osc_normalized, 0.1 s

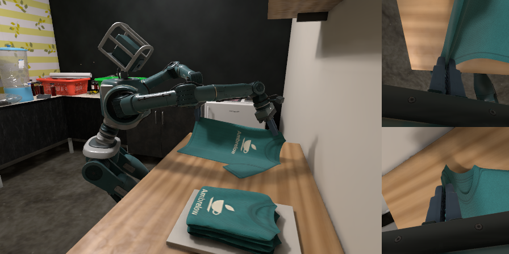R 699 -383 919, 44 -20 -88, -65 -75 -15, 4. L 403 -132 926, 11 12 -99, -65 -75 -16, 4. Base. Camera 196 -1256 1223, 14 95 -29, 99 -15 0

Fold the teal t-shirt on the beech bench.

[-0.002, 0.000, 0.004, 0.000, 0.000, 0.000, 1.00, -0.006, 0.001, 0.009, 0.000, 0.000, 0.000, 0.99, 0.000, 0.000, 0.000]
